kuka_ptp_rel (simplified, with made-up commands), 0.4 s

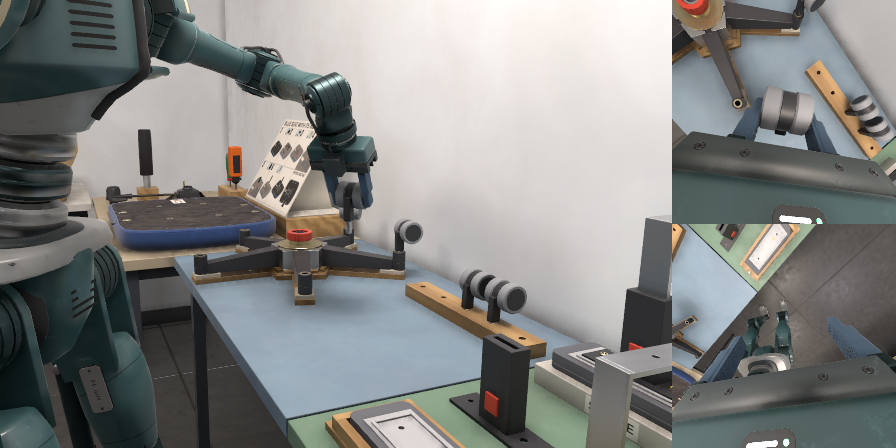R joints 151 46 -117 105 -47 99 -127, 359 -212 560, 0 0 -100, 0 -100 0, 110. L joints 61 66 -80 123 -131 100 -52, 385 358 215, 15 45 -88, 95 -32 1, 51. Torso joints 496. Base. Camera 500 -742 391, -13 97 -20, 99 13 1

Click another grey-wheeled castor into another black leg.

R: PTP_REL {A1 -0.06, A2 -0.05, A3 -0.02, A4 -0.09, A5 -0.02, A6 -0.01, A7 -0.05}
L: PTP_REL {A1 -8.89, A2 10.85, A3 -3.26, A4 7.02, A5 -4.70, A6 -5.72, A7 12.33}
L: GRIP(41.8)
